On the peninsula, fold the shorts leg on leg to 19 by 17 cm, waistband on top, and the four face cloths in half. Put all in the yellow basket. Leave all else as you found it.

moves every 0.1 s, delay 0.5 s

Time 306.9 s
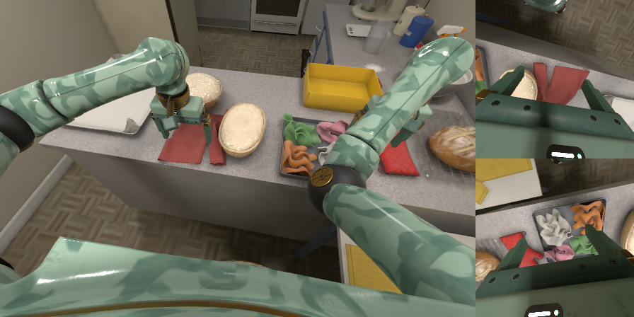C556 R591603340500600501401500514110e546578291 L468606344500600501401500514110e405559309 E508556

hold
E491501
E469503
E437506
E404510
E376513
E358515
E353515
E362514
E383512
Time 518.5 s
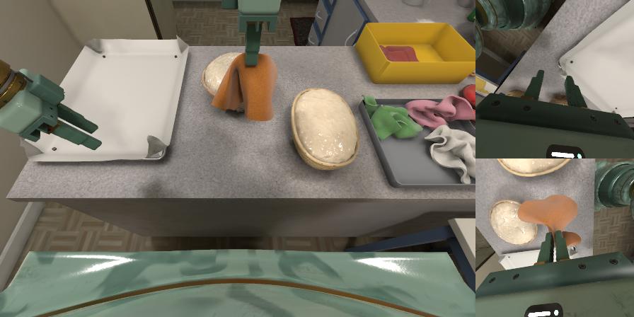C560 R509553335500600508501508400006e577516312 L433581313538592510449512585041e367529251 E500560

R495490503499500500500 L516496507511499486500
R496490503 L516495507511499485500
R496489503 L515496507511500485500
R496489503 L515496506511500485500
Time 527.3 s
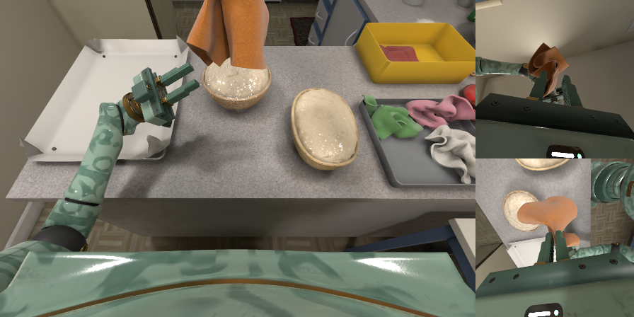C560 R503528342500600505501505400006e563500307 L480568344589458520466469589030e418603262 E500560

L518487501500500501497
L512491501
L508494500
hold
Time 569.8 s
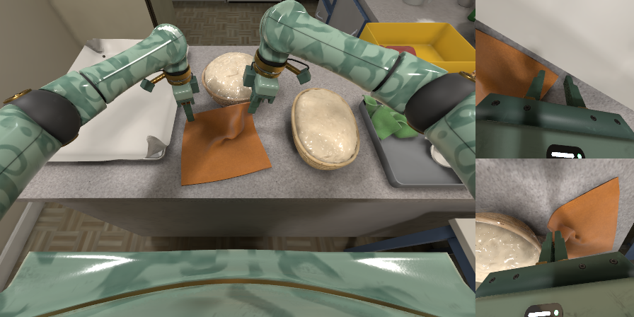C560 R513603352479598499505500400003e582556310 L464622364502600493470507595037e425562307 E500560

L500503499
L500503499500500500495
hold
L500502499500500500493
R500500500 L501502498
L501502497500499500490
L501502496500500500490
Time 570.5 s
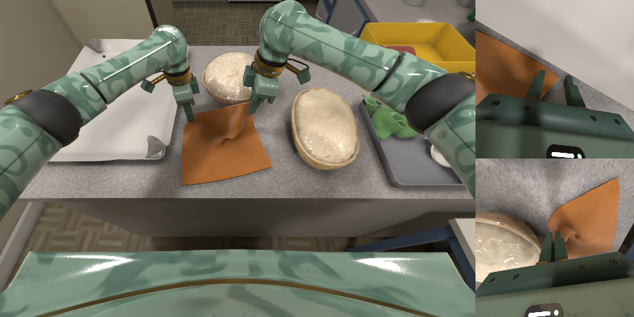C560 R513603352479598499505501400003e582556310 L464622364502600493470507595037e425562307 E500560

L500502495500500500496
L500502495
L501502495500500500495
L501502495
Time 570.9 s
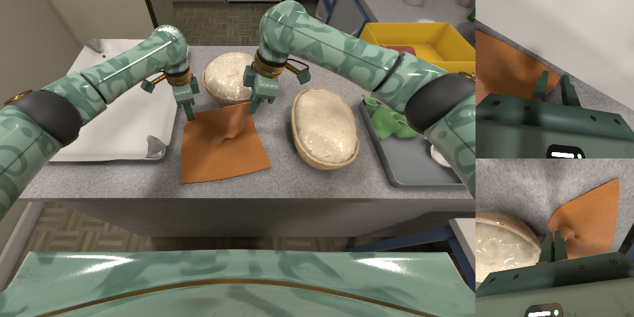C560 R513603352479598499505500400003e582556310 L464622364502600493470507595025e425562307 E500560

L501502496
L501502496
hold
hold
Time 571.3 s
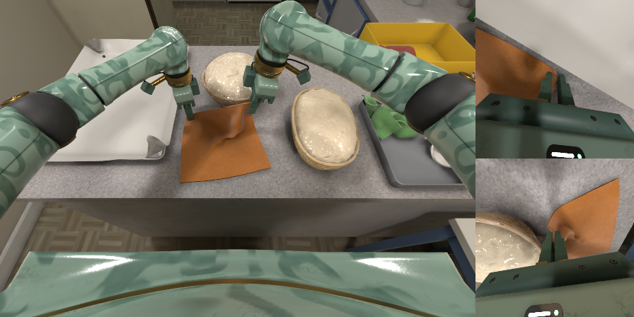C560 R513603352479598499505500400003e582556310 L465622363502600493470507595012e423563306 E500560

hold
hold
hold
hold
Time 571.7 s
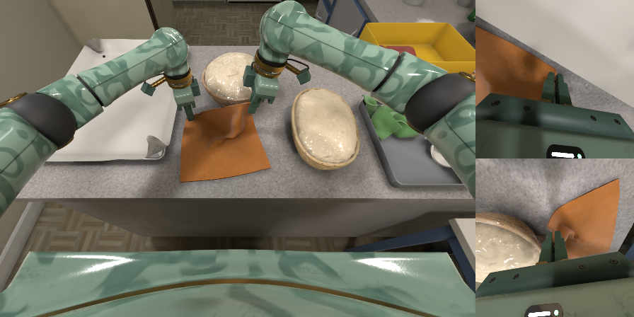C560 R513603352479598499505500400003e582556310 L465622362502600493470507595005e423563306 E500560

R501498500500498500500 L499495497502502497500
R502496500501496500500 L499487496503504493500
R502495499501495500500 L499483495504505491500
R502495499501495500500 L500482494504506491500
R503496499501495500500 L500482493504506491500
R503496499501495500500 L500481492504505492500
R502496499501496500500 L499482489502503495500
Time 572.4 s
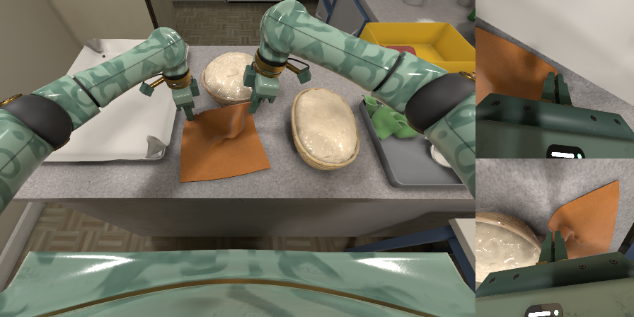C560 R513603352479598499507501400003e582556310 L465621361505600495472506596005e421563305 E500560

R502495499 L498482487
R502496498 L498482486
R502496497 L498482484
R502496496 L498481481
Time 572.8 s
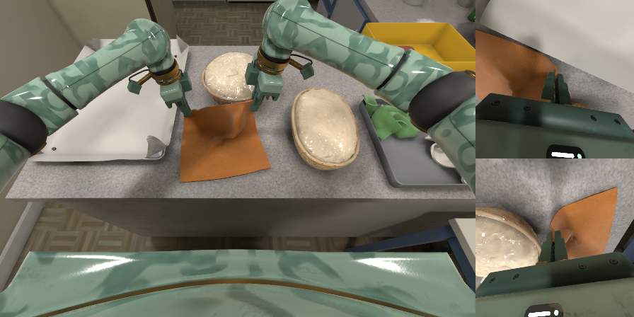C560 R514601352479598499514502401003e583555310 L465613358517598500481503598005e412563302 E500560

R502495496 L498481479
R502496496 L499481477
R502496496 L499482478
R502497497 L499489486
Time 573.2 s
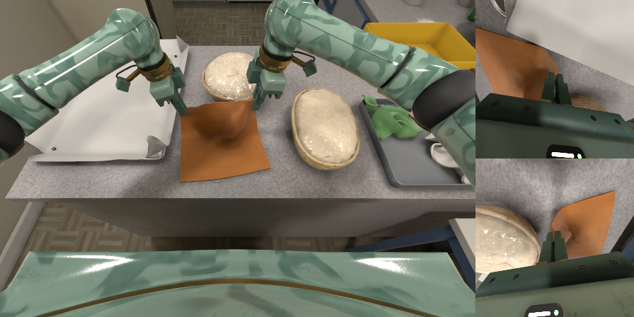C560 R515599352479598499516503401003e584554310 L465606353520598502483502598005e405561299 E500560

hold
L500500499
hold
hold
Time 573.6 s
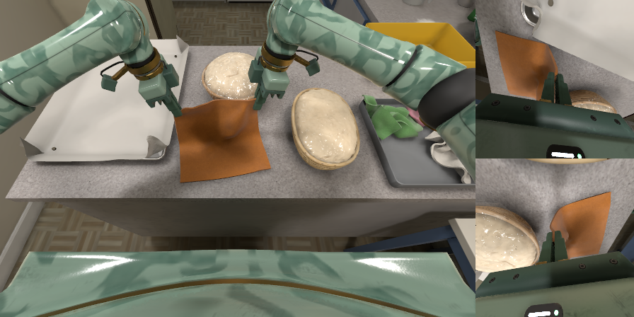C560 R516598350479598499516503401003e586553310 L464598344520598502482502598005e399556297 E500560

hold
R500499492502499501500e506506496 L501500490504500500500
R500498485504499501500 L501502481507500501500
R501498482506499501500 L501503477508499501500
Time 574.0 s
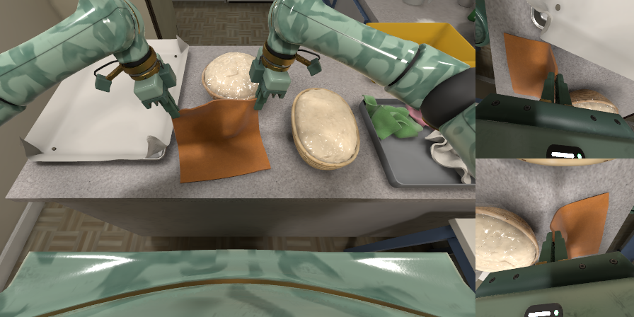C560 R516597350479598499516503401003e587553309 L464596342520598501482502598005e397555296 E500560

R501499483506499501500 L502504479508499501500
R502501485505499501500 L502505481508500501500
R502503486505499501500 L502506482507500501500
R502506485506500501500 L503507483506500501500
R503507485506500501500 L504508484506500501500
